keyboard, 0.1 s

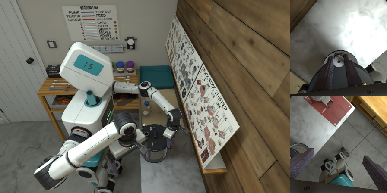R -67 702 378, 0 100 0, -81 0 -58, 128. L 149 945 637, 0 100 0, -57 0 -82, 26. Base. Camera 1997, 0 66 75, 100 1 0

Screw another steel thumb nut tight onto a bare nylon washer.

L> e1 x26
